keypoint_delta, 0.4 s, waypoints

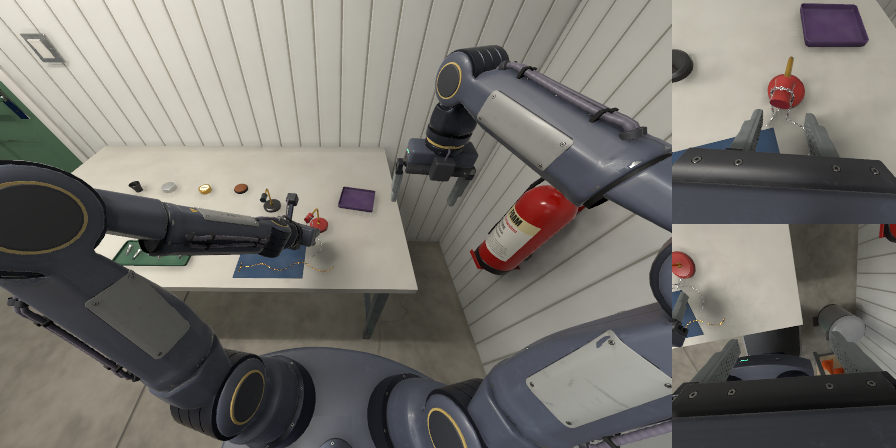R 186 327 356, 0 100 0, 99 0 -12, 110. L -86 538 437, 23 71 66, 94 0 -33, 50. Camera 600, 0 76 65, 100 0 0

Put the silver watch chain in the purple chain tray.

R500500500 L507525523452499517546499484
